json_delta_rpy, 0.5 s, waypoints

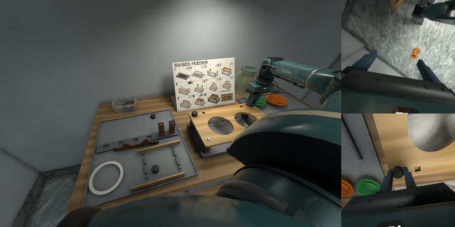R 304 -716 123, -1 0 -100, 30 95 0, 29. L 242 410 278, 1 0 -100, -98 -18 -1, 110. Base. Head -34 42. Camera 99 -47 536, 62 -41 -67, -56 -83 0

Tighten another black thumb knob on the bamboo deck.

{"right": {"position": {"x": 0.1, "y": 0.2, "z": 0.2}, "grip": 0.40}}
